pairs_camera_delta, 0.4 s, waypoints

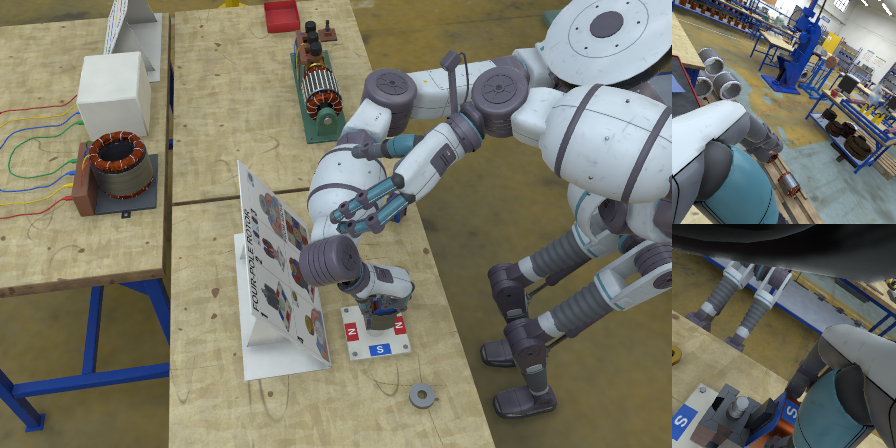R 99 176 1297, 0 64 77, 99 -13 11, 23, tips 22 28 153, 22 86 155, 9 56 79. L 26 -61 961, -83 19 52, 21 -77 61, 119, tips 21 14 152, 30 -130 154, 6 -130 154. Base. Camera 1267, 0 -65 -76

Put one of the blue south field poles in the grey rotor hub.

R: position x=+1 y=+6 z=+7 grip=-15 thumb thumb_x=+2 thumb_y=+24 thumb_z=-6 index index_x=+4 index_y=-24 index_z=-7 middle middle_x=+0 middle_y=+0 middle_z=+0 | L: position x=+1 y=-1 z=+0 | base forward=+0 left=+0 turn_left=+0.0
